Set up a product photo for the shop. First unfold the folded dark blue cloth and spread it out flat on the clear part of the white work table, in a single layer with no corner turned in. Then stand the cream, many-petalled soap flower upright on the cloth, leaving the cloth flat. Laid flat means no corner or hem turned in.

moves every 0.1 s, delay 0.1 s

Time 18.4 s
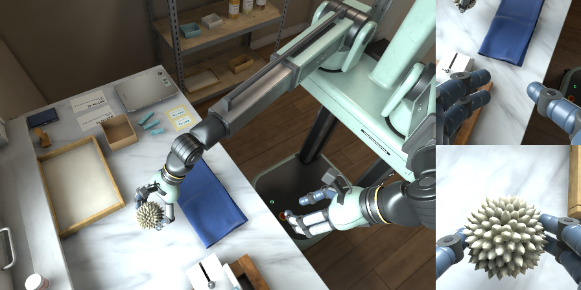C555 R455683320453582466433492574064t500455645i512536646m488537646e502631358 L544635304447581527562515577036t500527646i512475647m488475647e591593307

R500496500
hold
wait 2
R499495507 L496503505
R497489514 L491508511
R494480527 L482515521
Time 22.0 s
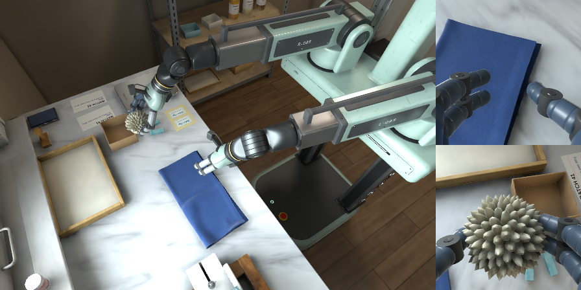C555 R441665388445582485464492593064t500455645i512536646m488537646e498616407 L493687365448581527562515577036t500527646i512474647m488474647e549634354

L501510500
L500515500
L500517500
R501499499 L500517500
L501516500
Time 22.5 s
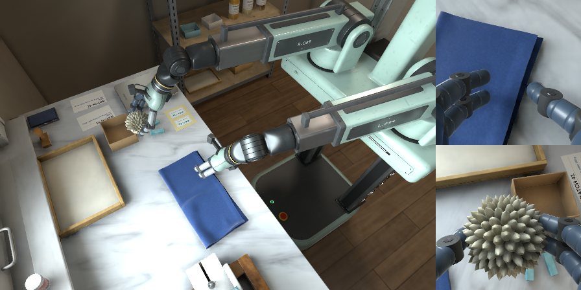C555 R441665388445582485464492593064t500455645i512536646m488537646e498616407 L493693365448581527562515577036t500527646i512474647m488474647e549638354

L501510500
hold
R500499500
hold
L500502499
hold
L501502500t500495500i500505500m500505500
L502500500500500500500
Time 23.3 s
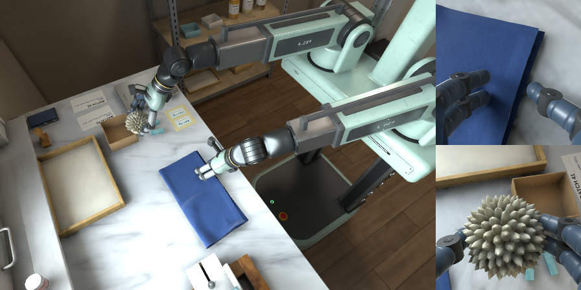C555 R441665388444582485464492593064t500455645i512536646m488537646e498616407 L493695365447581526562515577036t500527646i512474647m488474646e549641354

L503500500t500495500i500505500
L504500501499500500500t500495500i500505500m500505500
L505500501t500495500i500505500m500505500
L505500501499500501500t500495500i500505500m500501500
L505500501499500501500t500495500i500506500
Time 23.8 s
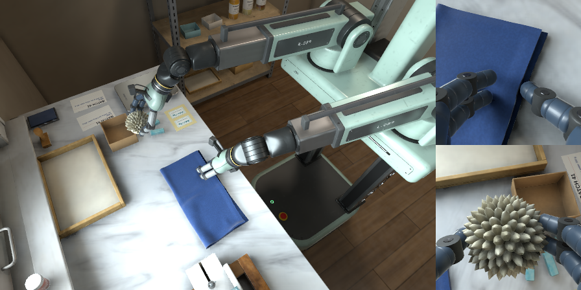C555 R441665388445582485464492593064t500455645i512536646m488537646e498616407 L494695365447581526562516577024t500520646i512481647m488477647e550640355

L504500501498500502500t500495500i500505500
L504500501497500502500t500495500i500506500
L504501501t500495500i500506500
L505501501t500495500i500506500
Lt500495500i500506500
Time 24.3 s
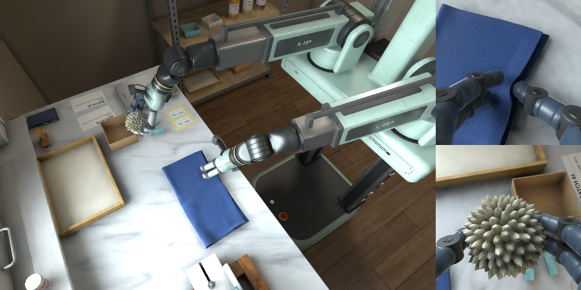C555 R441665388445582485464492593064t500455645i512536646m488537646e498616407 L495695365445580523562521576013t500513646i512489647m488476647e553641357

L504500501t500495500i500506500
L504500500t500495500i500506500
L505500501t500495500i500506500
L504500500t500495500
L503497500t500495498i500505498m500505499
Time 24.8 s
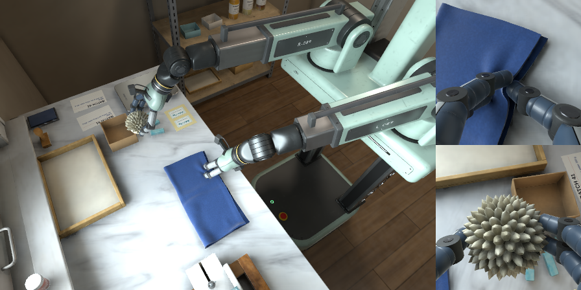C555 R441665388445582485464492593064t500455645i512536646m488537646e498616407 L497696365445580523562521576003t500506646i512496648m488475647e555641357

L501493499t500484492i500514493m500515496
L498485498t500476485i500521488m500523493
L496477497t500475483i500523487m500522492
L495474497t500478485
L495476497
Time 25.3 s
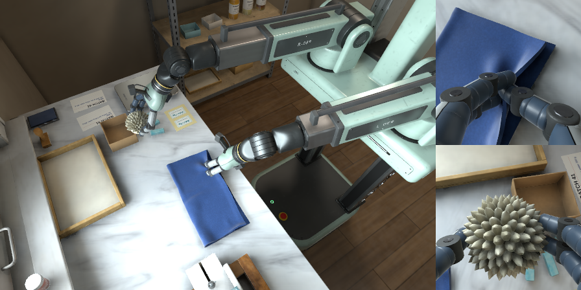C555 R441665388445582485464492593064t500455645i512536646m488537646e498616407 L497692365445580523562521576000t500499643i512499647m488486645e555638357

L497483498
hold
hold
hold
hold
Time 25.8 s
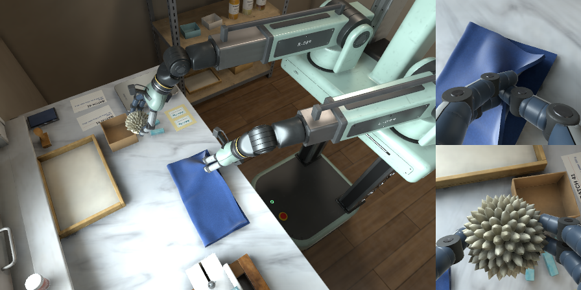C555 R441665388445582485464492593064t500455645i512536646m488537646e498616407 L496685364445580523562521576000t500498643i512501646m488486645e554633356

L496494498
L492487496
L484476491500499500500
L477467488499499500500
L468463483
L461463480498499500500
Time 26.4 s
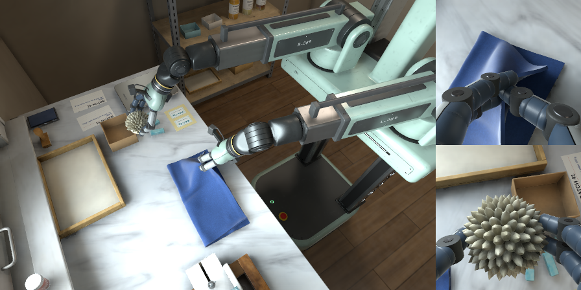C555 R441665388444582485464492593064t500455645i512536646m488537646e498616407 L492681363445580523561521576000t500498643i512501646m488486645e549628354

L455471476498498500500
L450481474498498500500
L448496472497498500500
L449510473
L453524475498498501500
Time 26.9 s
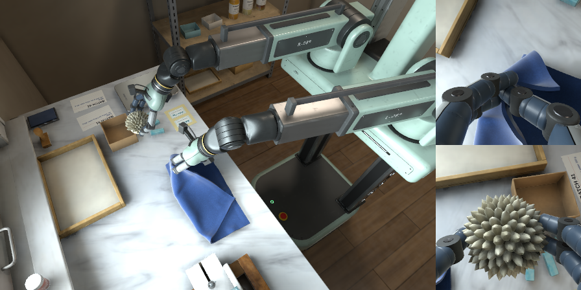C555 R441665388444582485464492593064t500455645i512536646m488537646e498616407 L472669352445581519560523577000t500498643i512501646m488486645e530619347

L457534477498498501500
L461538480
L465538481498499500500
L470534484498499500500
L474530486
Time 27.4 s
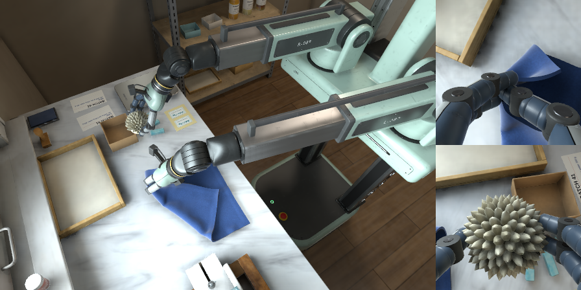C555 R441665388445582485464492593064t500455645i512536646m488537646e498616407 L455680343444581516558525577000t500498643i512501646m488486645e512630340

L480524489
L485518491499499500500t500480487i500519489
Lt500491493i500508494m500508497
Lt500512500i500488499m500497500
Lt500526503i500476501m500489502
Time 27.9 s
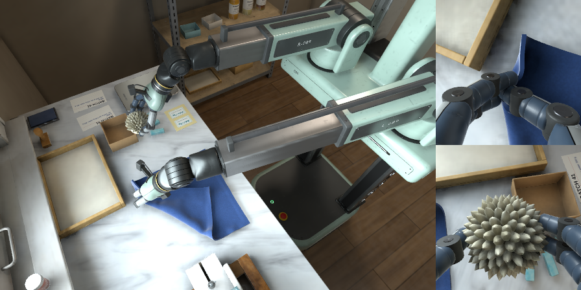C555 R441665388445582485464492593064t500455645i512536646m488537646e498616407 L445692338445582514558526578000t500498643i512501646m488486645e503639336

L500499500t500527503i500479501m500487502
Lt500524503i500480502m500489502
Lt500510501m500495501
hold
hold
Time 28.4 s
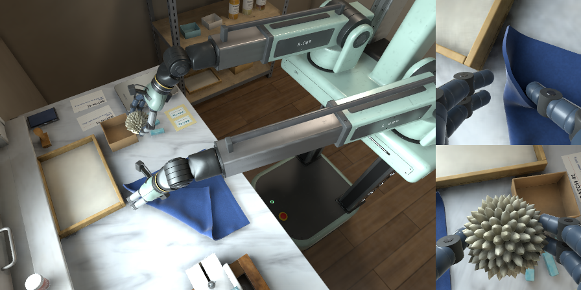C555 R441665388445582485464492593064t500455645i512536646m488537646e498616407 L445692338444582513557526578035t500528645i512476647m488474647e502639337

L501498500t500499500
L500497500
L500496500
L500495499
L499490499500500501500
L498483498
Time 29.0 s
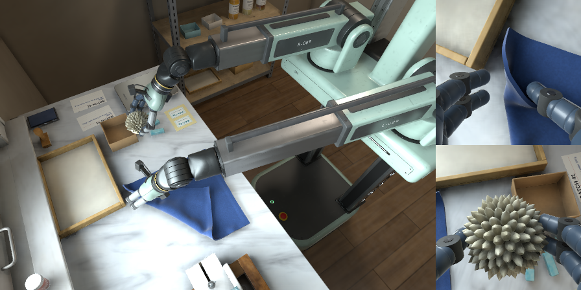C555 R441665388445582485464492593064t500455645i512536646m488537646e498616407 L444692338444582513557526578036t500527646i512474647m488474647e502638337

L496474497
L495467497499499502500
L495467497
L497473498
L498483498500500501500
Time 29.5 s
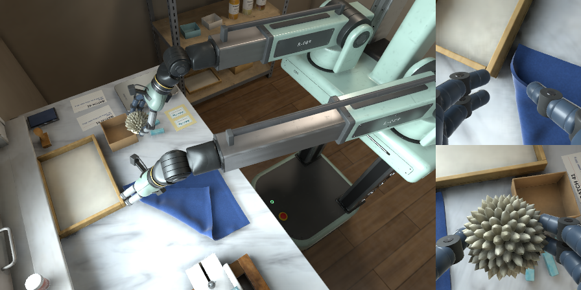C555 R441665388445582485464492593064t500455645i512536646m488537646e498616407 L443682337443581512556528578036t500527646i512474647m488474647e502630336

hold
hold
L500498500
hold
hold
L508499501501497500500
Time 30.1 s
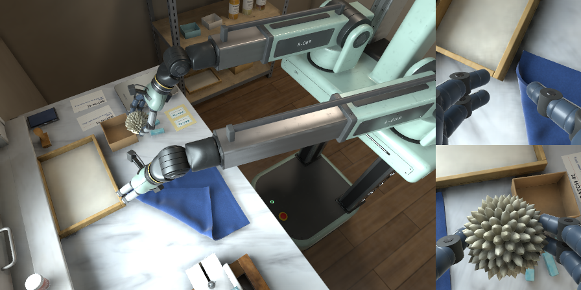C555 R441665388445582485464492593064t500455645i512536646m488537646e498616407 L442678336442581512556528578036t500527646i512474647m488474647e502627336

L516499503501494500500
L530500505503488500500
L541500507504484500500
L549501509505481500500
L552501509505479500500
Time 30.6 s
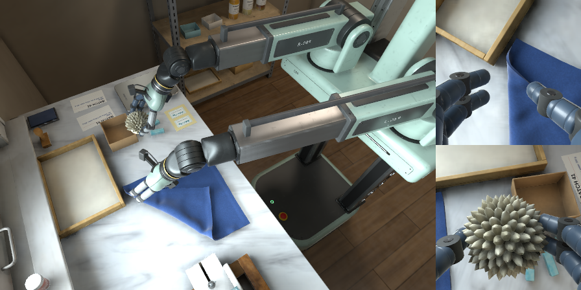C555 R441665388445582485464492593064t500455645i512536646m488537646e498616407 L452678338441580507544525586036t500527646i512474647m488474647e510627339

L553501510506478499500
L553501509506478499500
L554502509506479499500
L553504509505480499500
L550512509504483499500
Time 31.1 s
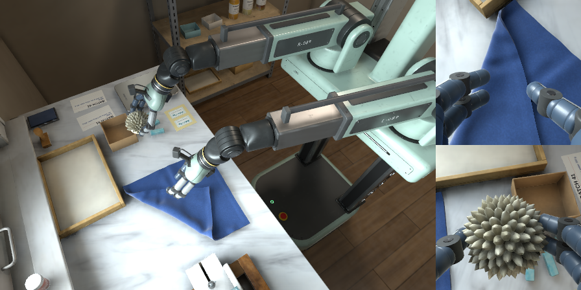C555 R441665388445582485464492593064t500455645i512536646m488537646e498616407 L475679341441580495515517597036t500527646i512474647m488474647e533627349

L545520508503488499500
L535523506
L523520503501497500500
L512512502
L505505500
